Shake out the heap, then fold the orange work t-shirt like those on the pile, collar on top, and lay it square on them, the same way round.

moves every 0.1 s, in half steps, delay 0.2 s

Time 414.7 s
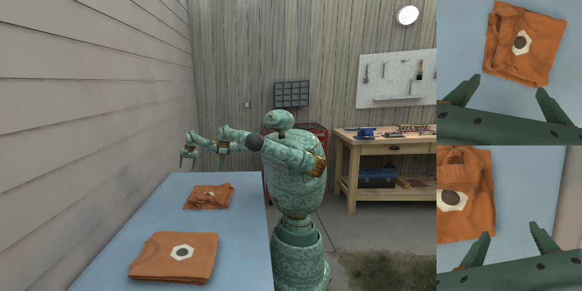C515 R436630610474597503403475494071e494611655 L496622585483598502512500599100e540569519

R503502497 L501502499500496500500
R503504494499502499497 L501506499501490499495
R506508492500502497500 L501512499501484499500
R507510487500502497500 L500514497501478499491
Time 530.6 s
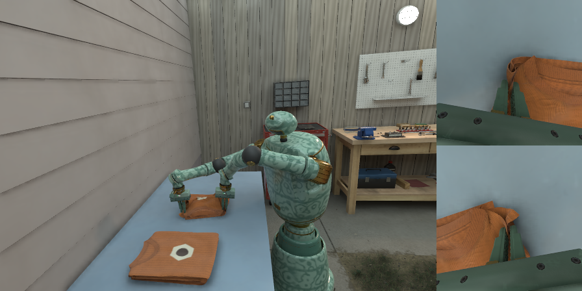C515 R436674550508600496401508506006e491622594 L497675552490600502401490506007e534578500

R503454503503500503500 L501454501500500497500
R503456503503500503500 L503454500499500496500
R504458502503502503500 L503458503
R504464502 L501462501500500497500
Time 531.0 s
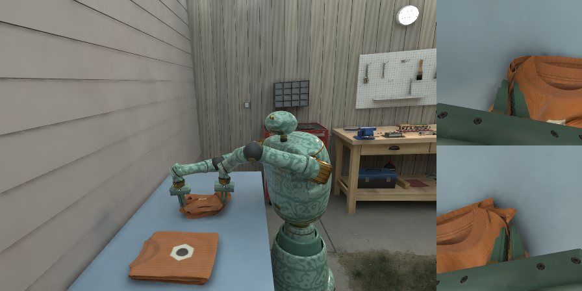C515 R436665551506600498400506506006e490619596 L497665552493600501400493506007e536574499

R501474501503500500500 L501472501500500497500
R500480500 L500482500
R501488499501500501500 L501490501
hold
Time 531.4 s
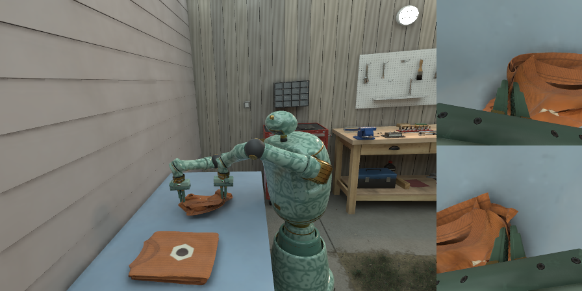C515 R437658551505600499400505507006e489616596 L497658552495600501400495506007e537571498

R501500501
hold
hold
hold
hold
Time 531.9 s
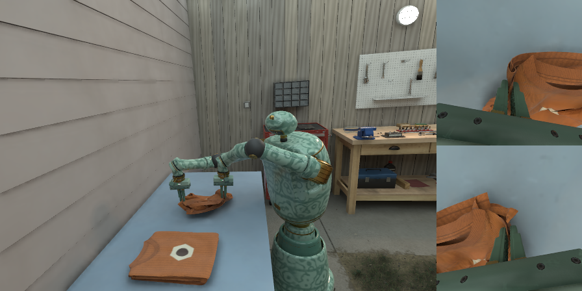C515 R437658551504600500400504507006e489616596 L497658553495600500400495506007e537571498

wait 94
R503490503500502500500 L501488499500502500500
R504478507500504500500 L500478497499506499500
R504466510500506503500 L502466496500508497500
R505456514500510503500 L503456494500508497500
R505446517501512501500 L505446490500512497500
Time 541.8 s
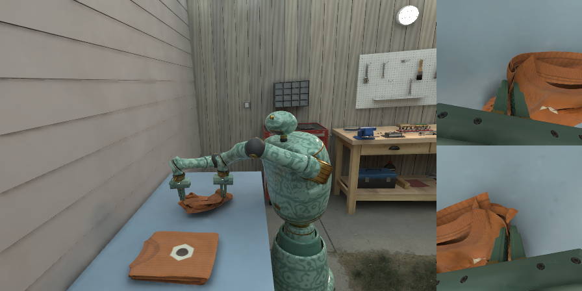C515 R437656551504600500400504508006e489615597 L497656552495600500400495508007e537570498

R505440517501512501500 L502442487500514497500
R505440517500512503500 L502440484499514496500
R505442517499514501500 L503440483499514496500
R504442516500514500500 L503442483500514497500
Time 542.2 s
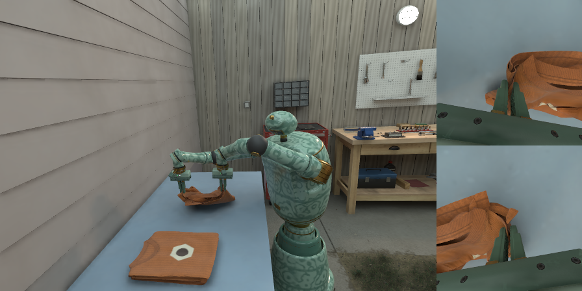C515 R437645555502600500401502516006e488610602 L497645550497600501401497516007e539566494

R505442514501514501500 L502442482499514499500
R505442511500516503500e501448518 L502442479496514498500
R507442510497516503500 L503442477496516498500
R510442510496518501500 L502444473496518501500
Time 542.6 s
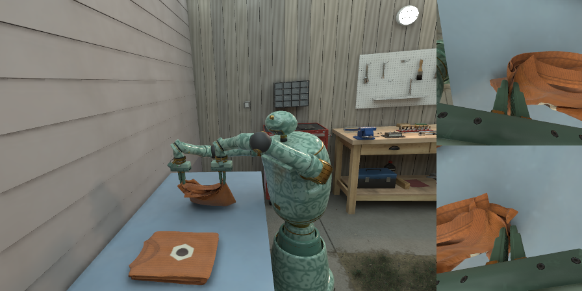C515 R438632558501600499404501526006e487602605 L497632546499600500404499527007e542561490

R513446505496518501500 L501446469496518501500
R514446503496518501500 L502446465494518500500
R518446505496520501500 L502446465493520501500
R520446503494520503500 L502446465494520503500
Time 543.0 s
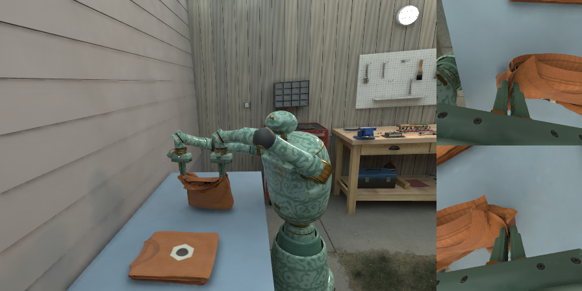C515 R440620560499600497408500539006e488592609 L497620540499600497408500539007e546557487

R521448502494518503500 L504450463494518503500
R520452501494518503500 L502452465494518503500
R520456501493518504500 L504454466493518504500
R521456499490518504500 L504456466491518505500
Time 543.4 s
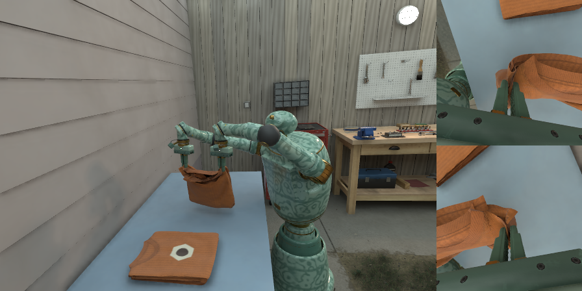C515 R444608560496600493415500552006e489584613 L497608532496600493415500553007e550553483

R524458499491518505500 L504458469489516505500
R523462498491516505500 L502462470489514505500
R520468498491514505500 L504468475491514505500
R516478499494510503500 L503478480494510503500
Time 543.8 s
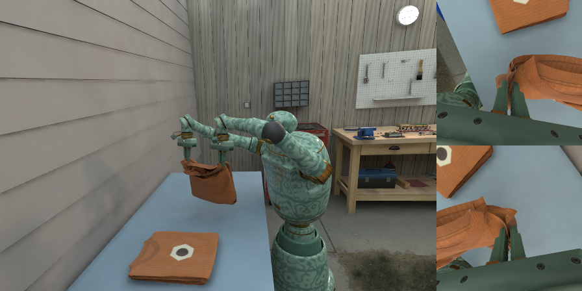C515 R448599560491599488423501563006e491578618 L498599525491599488423501564007e554550480

R511484500497506503500 L502484487497506503500
R507492499 L500492494
hold
L503498500
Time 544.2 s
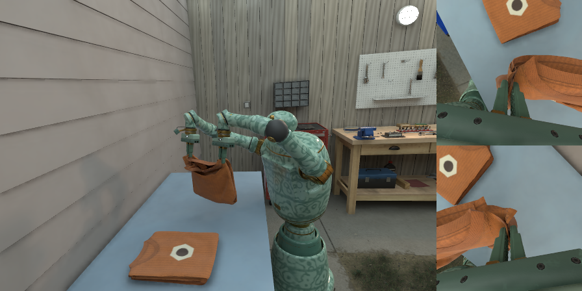C515 R452594560487598484428502569006e493576622 L498593520487598485428501570007e556548477

R500498500 L503498500
hold
hold
R501498501500502500500
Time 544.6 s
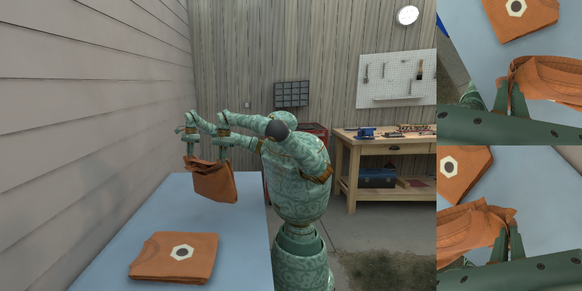C515 R452594560487598484428502569006e493576621 L498593520487598485428501570007e556548477

hold
hold
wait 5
R509500497499502501500 L503500494499504501500
R516500496499506501500 L506500486499508501500
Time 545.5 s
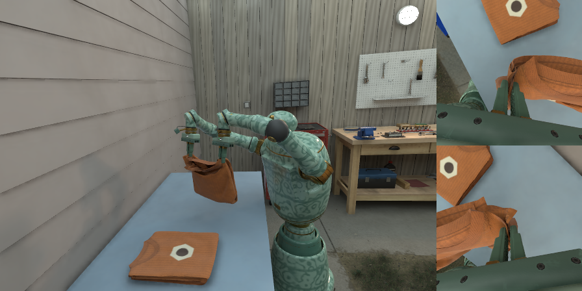C515 R452593560487598484428502570006e493576621 L498593520487598485428501570007e556548477

R524502494499512501500 L510500479499512501500
R533502491497516503500 L512502472497514503500
R541504491497518506500e502502517 L515504466496518504500
R546504490497520506500 L517506462496520504500
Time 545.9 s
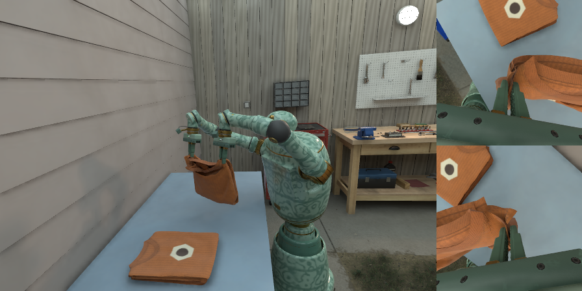C515 R456594558485597484433502574006e493575624 L499594517484598484433501574007e558549472

R548506487497522503500 L517506459496520504500
R553506486497522503500 L515506458496520504500
R554506487496522504500 L518506458496522504500
R553508486496522504500 L518508458496522504500
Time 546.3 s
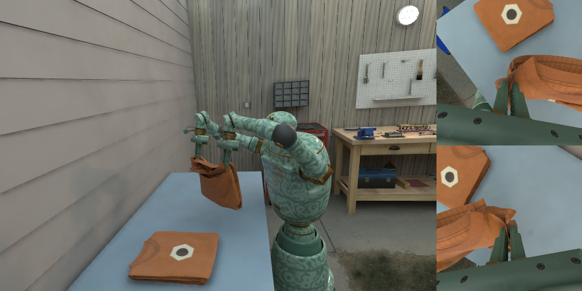C515 R465596556478596484445501584006e495574627 L502595508479596484445501584007e562552461

R556510483497522503500 L517510459496520504500
R556510480498520504500 L517510459496520504500
R551508482498518504500 L517508462497518503500
R546508484498516504500 L515506469497516503500
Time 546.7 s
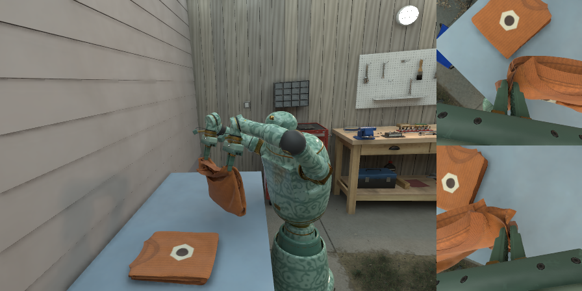C515 R477598552472595486460502592006e497569627 L505598499472595486460502591007e567557450

R536506488497512503500 L511506476497512503500
R523504492499508501500 L508506485499508501500
R513502496500504500500 L504502493
L501500499500502500500
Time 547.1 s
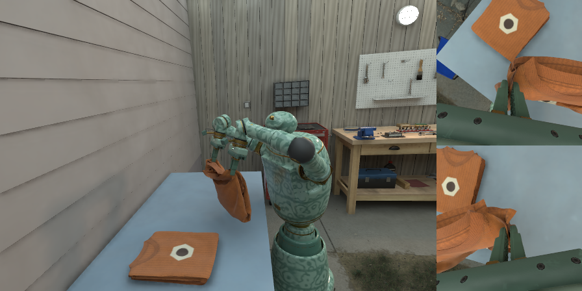C515 R486599549468594487470503595006e498566626 L508599493469594487469503595007e570560444

L501498501
hold
hold
hold
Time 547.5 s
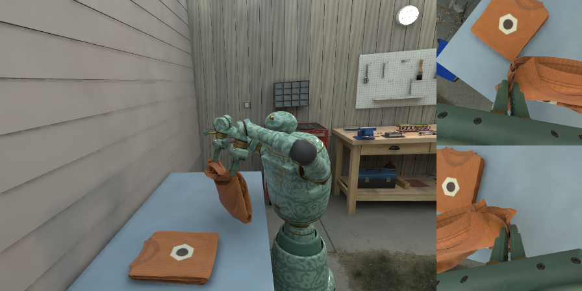C515 R487600548468594488471503596006e498565625 L508600492468594488472503596007e571561443

hold
hold
B501505497
B504514492
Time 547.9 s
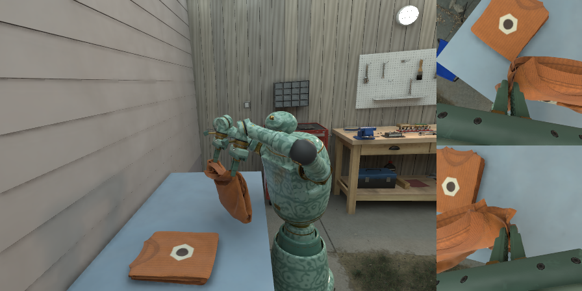C515 R487600548468594488471503596006e498565625 L508600492468594488471503596007e571561443

B506525486
B509535480
B512543475
B514551471
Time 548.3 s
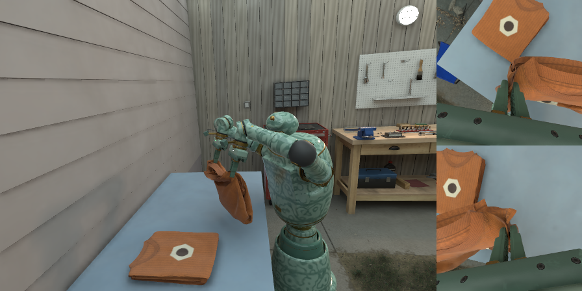C515 R488600544468594489474503597006e501565622 L507600488468594489474503597007e569561438

B515556468
B516561465
B517563464
B518563464
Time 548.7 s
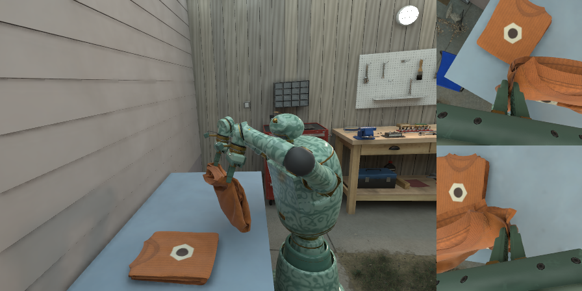C515 R488600530467594492485503599006e510565604 L502600471467594492485503599007e557561414

B517561465
B516558466
B515553469
B513546474
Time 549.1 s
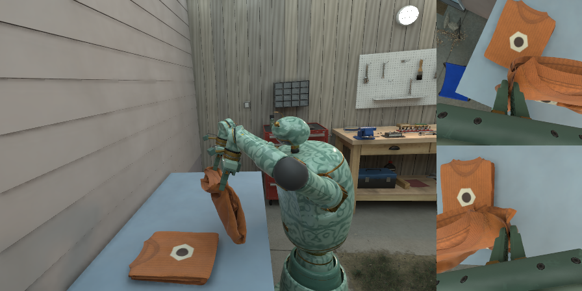C515 R488600517466594496494503600006e516565591 L495600457466594496494503600007e546561397

B510538479
B507528484
B504518489
B502508495
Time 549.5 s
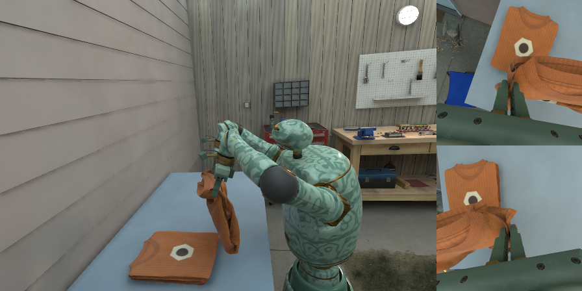C515 R486600506466594498502502600006e520565577 L489600446466594498502502600007e535561382

hold
B500501500
B500502499
B501503498
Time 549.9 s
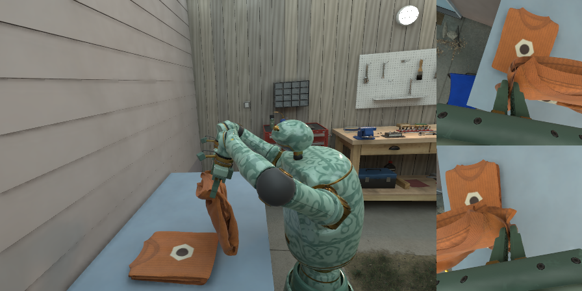C515 R486600505466594499503503600006e521565574 L488600445466594499503503600007e532561378

B501504498
B501505497
B501505497
B502506497
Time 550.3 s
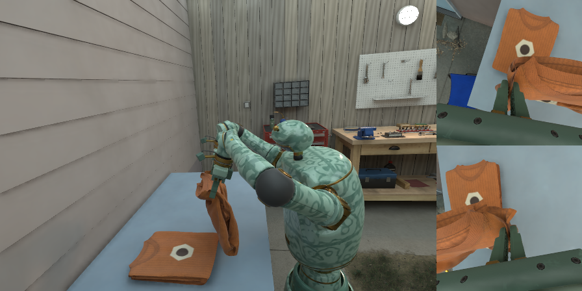C515 R486600504466594499504503600006e521565573 L487600444466594499504503600007e531561377

B502507496
B502508495
B502508495
B502509495
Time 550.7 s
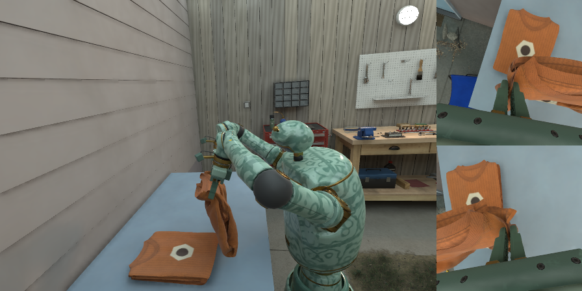C515 R485600503466594499505503600006e522565571 L486600443466594499505503600007e529561376

B502509495
B502509495
B503510495
B503511494
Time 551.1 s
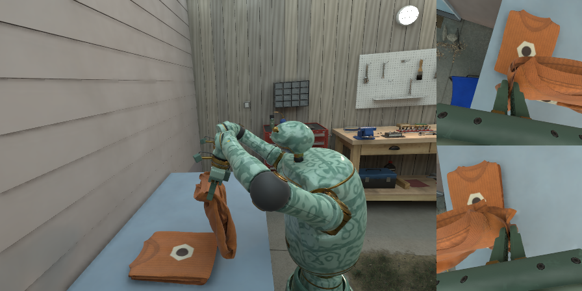C515 R485600501466594500506503600006e522565569 L485600440466594500507503600007e527561373

B502510494
B502510494
B503510494
B503510494
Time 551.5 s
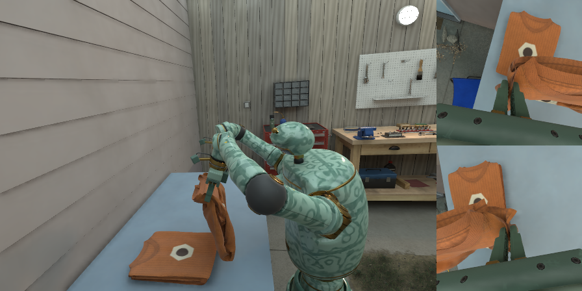C515 R484600498466594500508503600006e523565566 L483600438466594500508503600007e524561370

B502510494
B502510494
B502510495
B503509495
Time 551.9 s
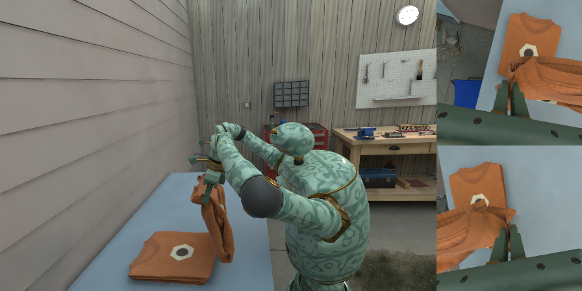C515 R484600496466594501510503599006e524565563 L482600436466594501510503599007e521561367

B503509495
B502508495
B501507496
B501507496
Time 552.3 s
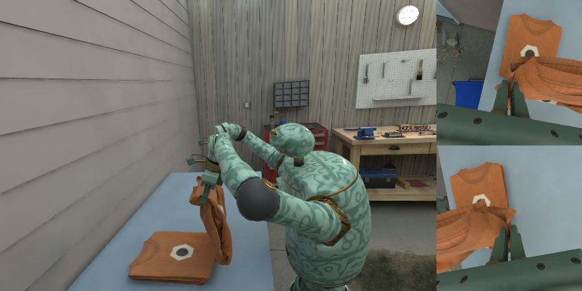C515 R483600494466594502512503599006e524565560 L480600434466594502512503599007e518561364

B502506497
B502505497
B501505497
B501504498
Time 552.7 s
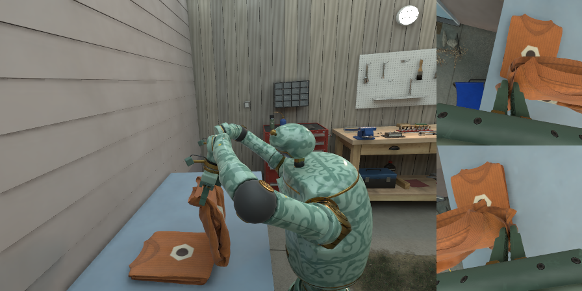C515 R483600492466594502513503599006e524565558 L479600432466594502513503599007e516561362

B501503499
B500502499
hold
hold
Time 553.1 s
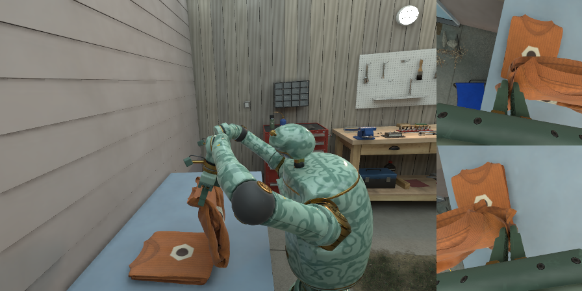C515 R482600491466594502513503599006e524565557 L478600431466594502513503599007e515561361

hold
hold
hold
hold
hold
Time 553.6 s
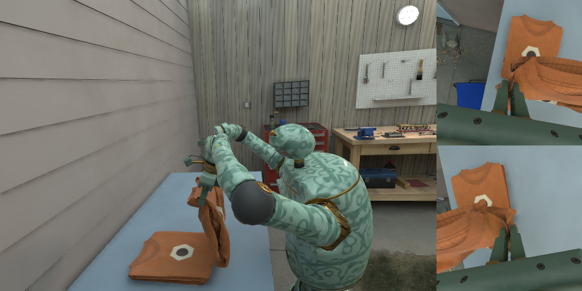C515 R482600491466594502513503599006e525565557 L479600431466594502514503599007e515561361

hold
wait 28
R501506499 L501506499
R500512497 L500514497
R500520497500502500500 L496520496500502500500
